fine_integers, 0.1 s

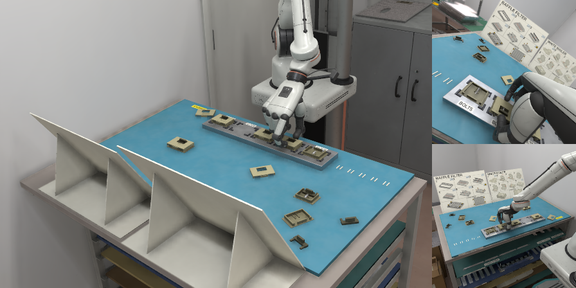R 467 278 36, 4 7 -100, 100 -1 3, 25, tips 24 35 155, 24 98 157, 9 64 89, -14 61 80, -32 60 72. Base. Camera 1700 1137 904, -63 -60 -50, -66 75 -7
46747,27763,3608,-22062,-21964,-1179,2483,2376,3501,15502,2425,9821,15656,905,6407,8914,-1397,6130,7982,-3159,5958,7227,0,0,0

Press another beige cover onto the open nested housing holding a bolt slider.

46691,27740,3100,-22069,-21956,-1164,1005,2490,5232,14880,2640,8169,14958,904,6417,8940,-1409,6145,7969,-3110,5969,7225,-12,2,0
